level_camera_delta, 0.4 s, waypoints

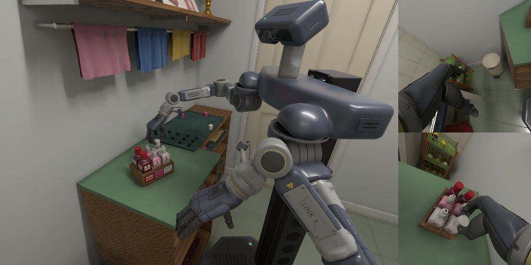R -199 513 904, 0 100 0, -75 0 -67, 24, tips 15 27 124, 24 65 125, 6 67 125, -10 43 56, -22 42 51. L 34 413 327, 0 100 0, 100 0 5, 96, tips 15 12 123, 21 -106 124, 4 -106 125, -13 -107 122, -28 -104 102. Base. Camera 678, 2 45 89, 100 -4 0

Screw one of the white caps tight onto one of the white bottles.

R501501499500562500485t503523492i498488496m500487495r500500500l500500500 L500500500 B500500500
